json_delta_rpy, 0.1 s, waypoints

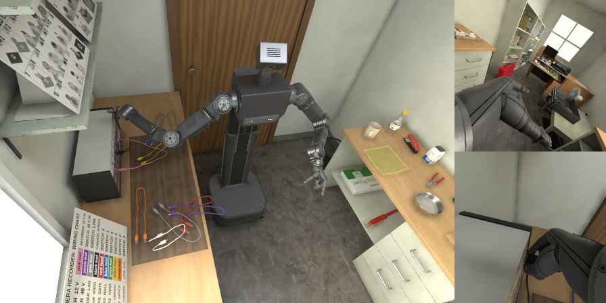R -187 -774 196, -13 -52 -84, -99 13 7, 7, tips 7 29 103, 12 59 107, 6 38 53, -9 36 47, -18 36 43. L 501 180 201, 56 -74 -37, -76 -64 11, 61, tips 13 11 103, 13 -88 104, 5 -37 62, -8 -34 56, -18 -32 50. Base. Camera 1061 -503 1282, -61 22 -76, 25 97 8

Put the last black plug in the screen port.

{"right": {"position": {"x": -0.3, "y": 0.1, "z": 0.1}, "grip": 0.19, "thumb": {"thumb_x": 2.1, "thumb_y": -7.1, "thumb_z": 0.4}, "index": {"index_x": 0.5, "index_y": 3.8, "index_z": -1.0}, "middle": {"middle_x": 0.0, "middle_y": -0.5, "middle_z": 3.0}, "ring": {"ring_x": 0.0, "ring_y": -0.5, "ring_z": 2.0}, "little": {"little_x": 0.5, "little_y": -0.9, "little_z": 0.6}}, "left": {"position": {"x": -0.2, "y": 0.3, "z": 0.0}, "rotation": {"roll": -0.2, "pitch": 0.5, "yaw": -0.3}, "thumb": {"thumb_x": -0.1, "thumb_y": -0.3, "thumb_z": 0.1}, "index": {"index_x": 0.2, "index_y": -0.7, "index_z": 0.1}, "middle": {"middle_x": 0.0, "middle_y": 0.0, "middle_z": -0.1}, "ring": {"ring_x": -0.1, "ring_y": -0.4, "ring_z": -0.2}, "little": {"little_x": 0.2, "little_y": 0.1, "little_z": 0.1}}, "base": {"forward": -0.6, "left": 0.0, "turn_left": 0.0}}
